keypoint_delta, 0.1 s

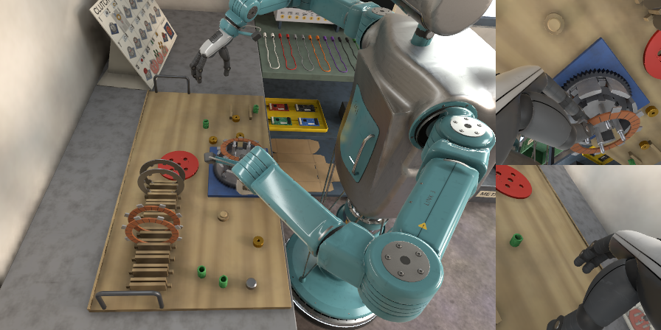R -65 581 945, 0 100 0, -89 0 -46, 79, tips 15 0 124, 24 94 125, 6 94 125. L 36 592 584, -6 22 97, -10 -97 22, 0, tips 16 -39 124, 17 -52 126, 7 -45 63. Base. Camera 1552, 6 72 69, 100 -8 0

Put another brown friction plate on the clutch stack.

R500500500504500502496500498t500500500i500500500m500500500 L501504501501505499501504498t502491497i501509497m500500500 B500500500
